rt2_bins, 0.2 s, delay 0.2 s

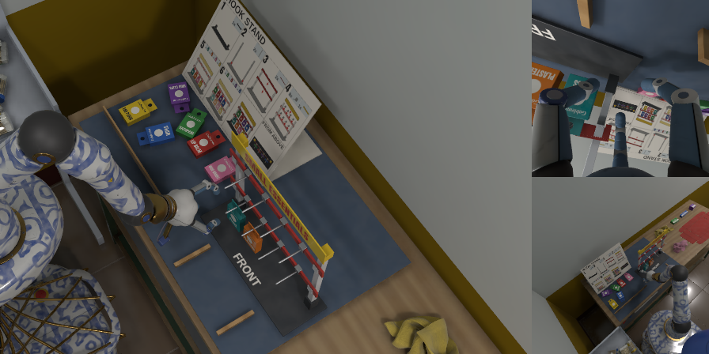R 531 -174 86, 70 1 -71, 12 98 13, 67, tips 0 -42 147, 36 21 146, -36 21 147. Base. Camera 151 -872 1674, 30 38 -87, 84 -54 5

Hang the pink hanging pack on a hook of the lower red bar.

0 145 148 125 150 157 79 133 128 128 128 128 128 128 128 128 128 128 128 128
